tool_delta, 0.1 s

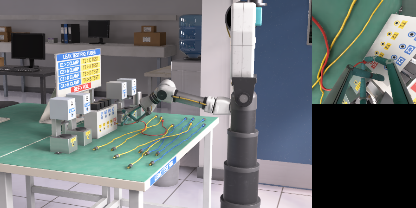R -158 526 2283, -72 65 26, -61 -76 22, 37, tips 0 53 154, 10 2 198, -10 2 198. Base. Camera 562, 0 18 98, 100 0 0

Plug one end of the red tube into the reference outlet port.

R500502503500500500485t500500500i492499497m509498498
